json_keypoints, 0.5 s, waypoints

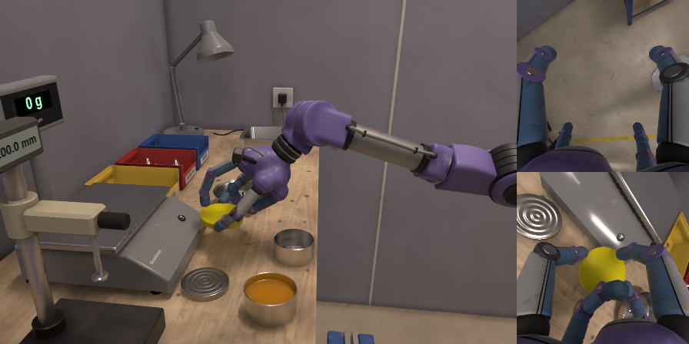R 826 -552 76, 67 -10 -74, -14 -99 0, 89, tips 0 -48 180, 45 0 179, 6 60 179, 26 0 113. L 461 412 299, 31 11 -94, 17 -98 -6, 195, tips 0 110 179, 110 0 179, 0 -110 179, -110 0 179. Camera 830 228 474, -9 -93 -37, -99 10 -1
{"right": {"points": [746.1, -540.9, 164.5, 833.5, -498.5, 75.5, 818.3, -606.3, 75.8], "thumb": [0.0, -48.3, 179.6], "index": [44.9, 0.0, 179.0], "middle": [6.3, 60.1, 179.3], "ring": [25.6, 0.0, 113.4]}, "left": {"points": [423.7, 398.2, 412.1, 479.8, 306.0, 292.3, 442.7, 517.8, 305.6], "thumb": [0.0, 109.8, 178.8], "index": [109.9, 0.0, 178.8], "middle": [0.0, -109.9, 178.8], "ring": [-109.9, 0.0, 178.8]}}

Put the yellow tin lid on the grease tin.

{"right": {"points": [723.6, -502.1, 176.4, 809.7, -466.4, 87.5, 797.4, -559.4, 87.7], "thumb": [0.0, -40.6, 177.7], "index": [45.2, 0.0, 178.9], "middle": [-1.5, 46.5, 177.3], "ring": [25.5, 0.0, 113.3]}}
